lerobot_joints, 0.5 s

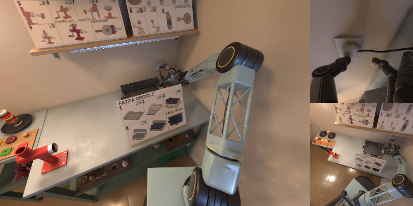R joints 22 47 24 94 108 42 34, 973 114 140, 71 67 -21, -18 -11 -98, 61, tips 0 -42 175, 30 118 163, 0 42 178, -30 125 157. Torso joints 411. Base. Camera 19 201 703, 69 -2 -72, -3 -100 0
{"j1.pos": 22.0, "j2.pos": 47.4, "j3.pos": 23.6, "j4.pos": 93.6, "j5.pos": 107.8, "j6.pos": 42.4, "j7.pos": 34.1, "grip.pos": 40, "thumb_x.pos": 0.0, "thumb_y.pos": -42.3, "thumb_z.pos": 175.0, "index_x.pos": 30.3, "index_y.pos": 118.4, "index_z.pos": 162.5, "middle_x.pos": 0.0, "middle_y.pos": 41.9, "middle_z.pos": 177.8, "ring_x.pos": -30.3, "ring_y.pos": 124.7, "ring_z.pos": 156.8, "t1.pos": 410.7, "forward.pos": 0.0, "left.pos": 0.0, "turn_left.pos": 0.0}

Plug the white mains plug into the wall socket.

{"j1.pos": 20.3, "j2.pos": 49.7, "j3.pos": 23.6, "j4.pos": 89.0, "j5.pos": 106.0, "j6.pos": 40.2, "j7.pos": 37.2, "grip.pos": 41, "thumb_x.pos": 0.0, "thumb_y.pos": -44.3, "thumb_z.pos": 176.6, "index_x.pos": 30.3, "index_y.pos": 124.6, "index_z.pos": 156.9, "middle_x.pos": 0.0, "middle_y.pos": 41.7, "middle_z.pos": 177.7, "ring_x.pos": -30.3, "ring_y.pos": 124.8, "ring_z.pos": 156.5, "t1.pos": 410.5, "forward.pos": -0.1, "left.pos": 0.0, "turn_left.pos": 0.0}
